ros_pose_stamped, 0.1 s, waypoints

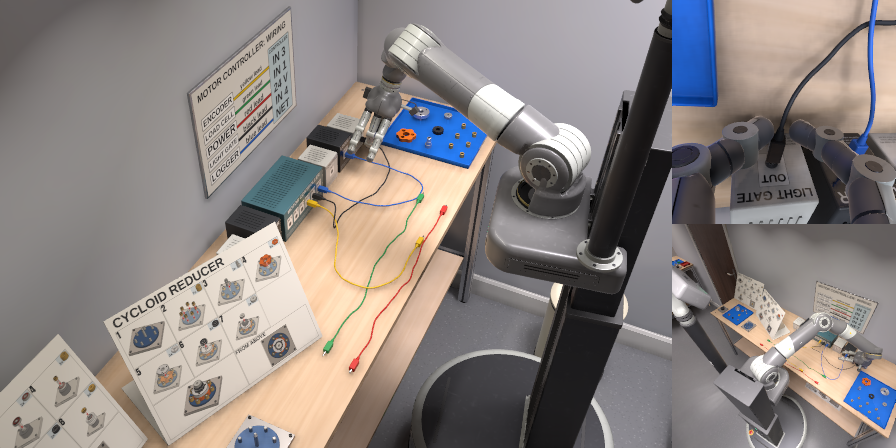R 566 -429 54, 22 18 -96, 3 98 19, 12, tips 0 -21 176, 30 117 163, 0 15 177, -30 116 164. Camera 126 1300 1346, 23 -70 -68, -96 -30 -1
pose: {position: {x: 0.5657, y: -0.4286, z: 0.0541}, orientation: {x: 0.028, y: 0.989, z: 0.093, w: 0.110}}
gripper: {position: 0.0124}
thumb: {thumb_x: 0.0000, thumb_y: -0.0210, thumb_z: 0.1757}
index: {index_x: 0.0303, index_y: 0.1170, index_z: 0.1633}
middle: {middle_x: 0.0000, middle_y: 0.0147, middle_z: 0.1775}
ring: {ring_x: -0.0303, ring_y: 0.1162, ring_z: 0.1637}

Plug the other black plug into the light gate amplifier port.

pose: {position: {x: 0.5676, y: -0.4279, z: 0.0521}, orientation: {x: 0.027, y: 0.989, z: 0.094, w: 0.109}}
gripper: {position: 0.0004}
thumb: {thumb_x: 0.0000, thumb_y: -0.0080, thumb_z: 0.1707}
index: {index_x: 0.0303, index_y: 0.1130, index_z: 0.1663}
middle: {middle_x: 0.0000, middle_y: -0.0043, middle_z: 0.1695}
ring: {ring_x: -0.0303, ring_y: 0.1122, ring_z: 0.1667}
